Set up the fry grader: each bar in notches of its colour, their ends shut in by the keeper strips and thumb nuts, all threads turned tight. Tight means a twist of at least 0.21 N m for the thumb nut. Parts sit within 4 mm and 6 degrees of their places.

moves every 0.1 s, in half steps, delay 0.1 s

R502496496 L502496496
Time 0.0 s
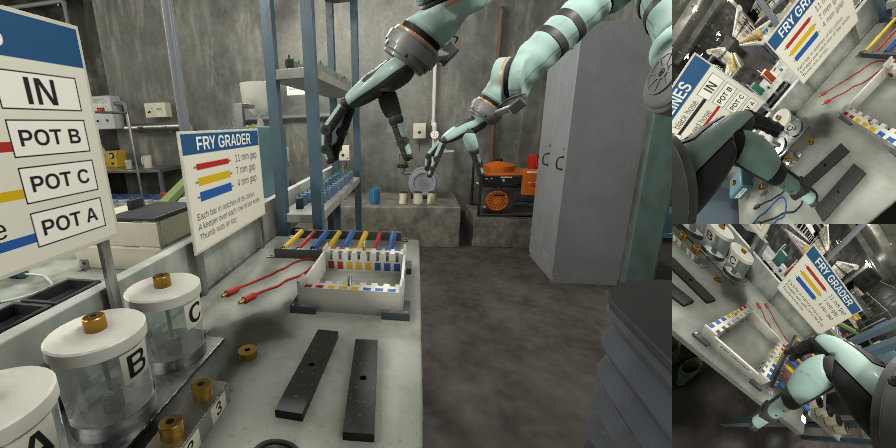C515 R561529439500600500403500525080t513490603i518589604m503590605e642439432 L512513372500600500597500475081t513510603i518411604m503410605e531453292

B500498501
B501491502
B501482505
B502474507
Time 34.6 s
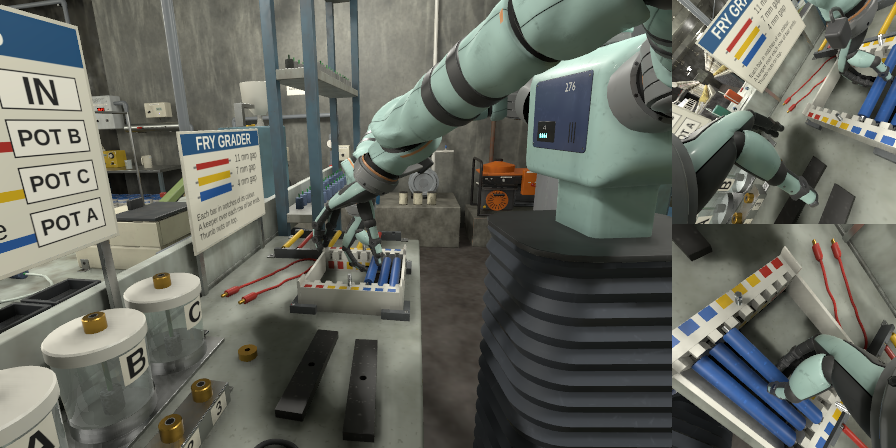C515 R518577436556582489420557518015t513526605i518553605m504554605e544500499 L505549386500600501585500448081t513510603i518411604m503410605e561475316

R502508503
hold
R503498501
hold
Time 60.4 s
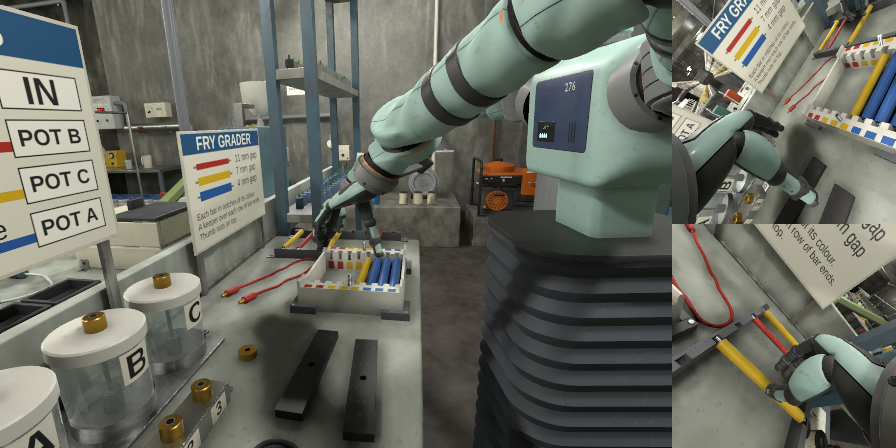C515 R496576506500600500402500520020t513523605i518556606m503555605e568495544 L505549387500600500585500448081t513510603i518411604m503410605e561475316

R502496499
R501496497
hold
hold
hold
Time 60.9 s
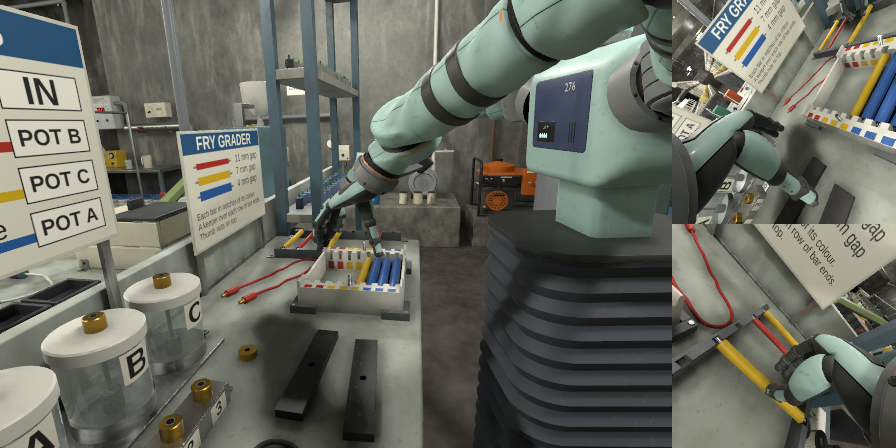C515 R496576506500600500402500520020t513523605i518556606m503555605e568495544 L505549387500600500585500448081t513510603i518411604m503410605e561475316

R502514499t500499500i500501500m500502500
R502530499
R500534500
R501528502
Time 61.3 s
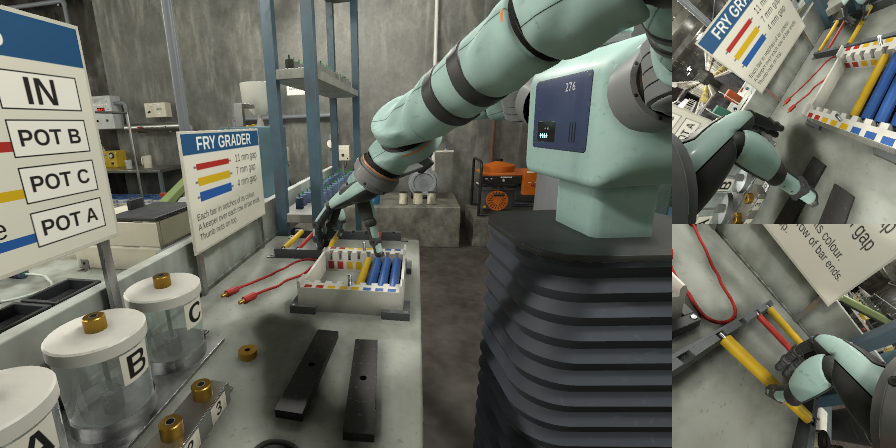C515 R496580506500600500402500520022t513522605i518556606m503557605e568497544 L505549387500600500585500448081t513510603i518411604m503410605e561475316

R502514499
R503502498
hold
hold
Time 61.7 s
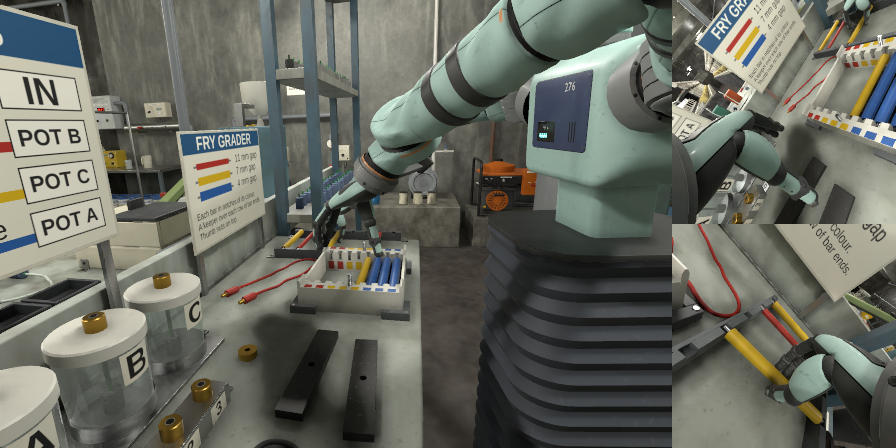C515 R496584506500600500402500520022t513522605i518557606m503557605e567500543 L505549387500600500585500448081t513510603i518411604m503410605e561475316

Rt500503500i500495500m500497500
Rt500505500i500493500m500495500
Rt500505500i500493500m500495500
Rt500505500i500493499m500494500
Rt500499500i500498499m500494500
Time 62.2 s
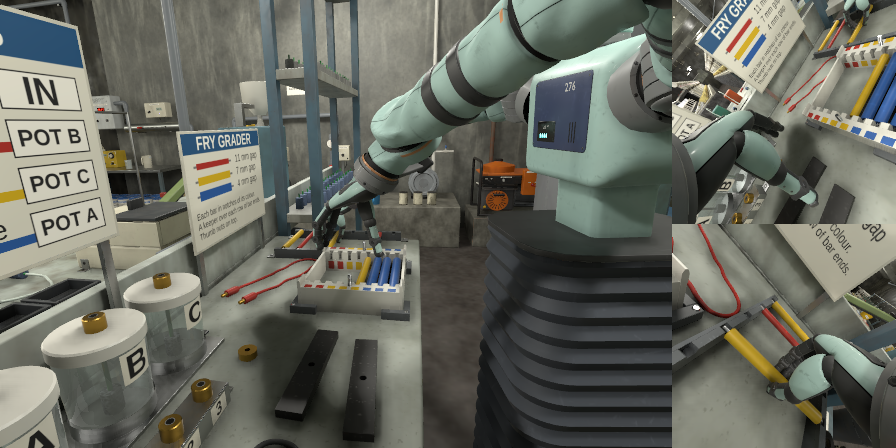C515 R496584506500600500402500520014t513525605i518551606m503553605e567500543 L505549387500600500585500448081t513510603i518411604m503410605e561475316

Rm500494500
Rt500505499i499496499m500499499
Rt501510498i499494499
R503492501
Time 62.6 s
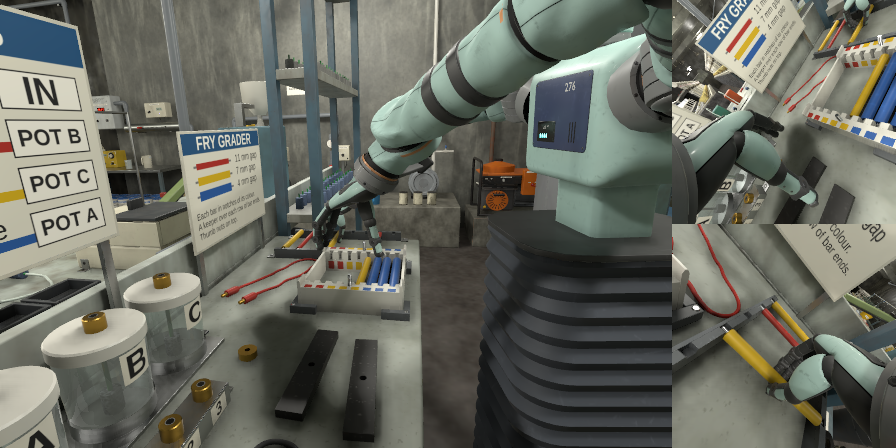C515 R496584506500600500402500520013t513524605i518550605m503549606e567500543 L505549387500600500585500448081t513510603i518411604m503410605e561475316

R503472501499500498500
R501448497498500497500t500507498m501498499e498462504
R503428486498500494500
R505420471498500489500
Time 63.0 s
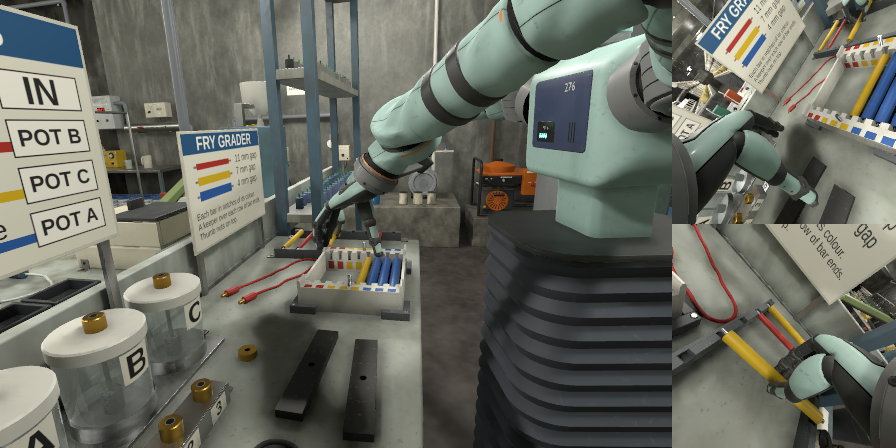C515 R496578506501600499402502520012t513526605i518550606m503551605e567496544 L505549387500600500585500448081t513510603i518411604m503410605e561475316

R509438444496500483500
R512464419496500479500
R513482406496500476500
R514492403496500476500
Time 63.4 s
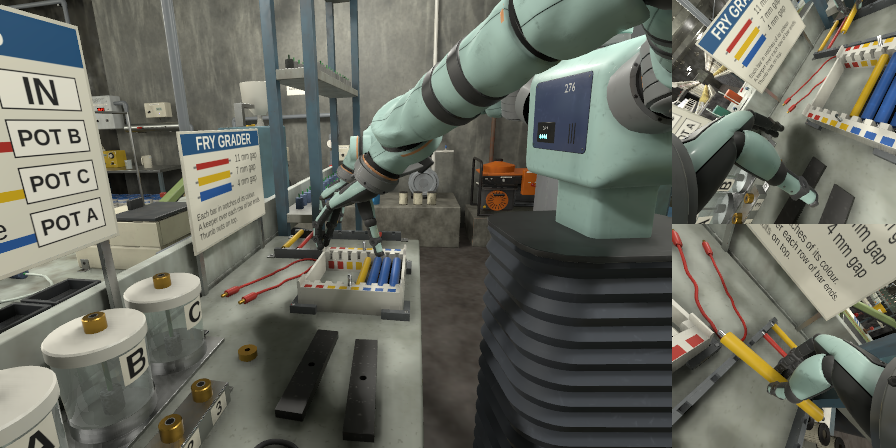C515 R498566494513599497403513520012t512526605i518549606m504551605e563488540 L505549387500600500585500448081t513510603i518411604m503410605e561475316

R515498402496500479500
R515498402496500479500e453500431
R516496404495500477500e456500428
R515496405493500478500e463506428
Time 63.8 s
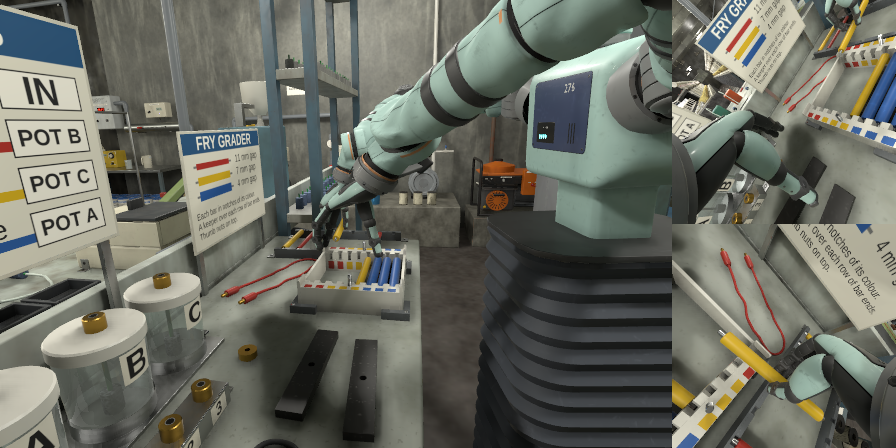C515 R501566472530595494407531520012t512526605i518549606m504551605e552488526 L505549387500600500585500448081t513510603i518411604m503410605e561475316

R515498405493500478500
R515498405495500477500
R515508409496500479500t502507498
R513516420495500482500
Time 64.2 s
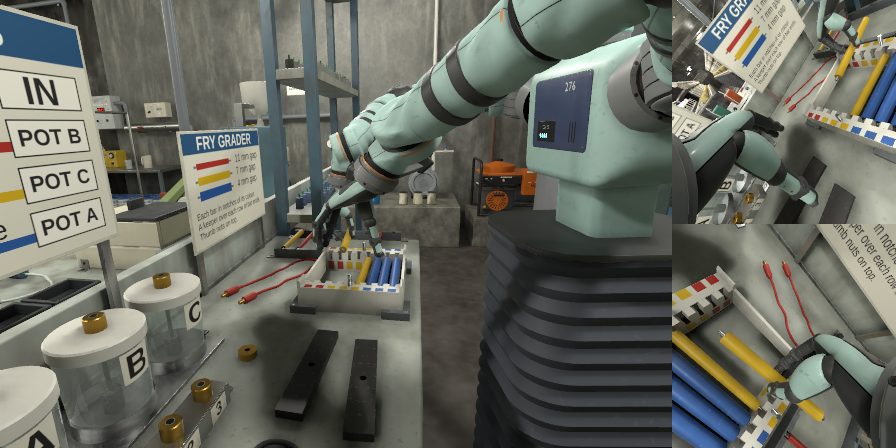C515 R505566450547588491414548518012t512526605i518549606m504551605e545490509 L505549387500600500585500448081t513510603i518411604m503410605e561475316

R509528451496500486500
R505534482497500492500
R503522498
R504506502498500501500
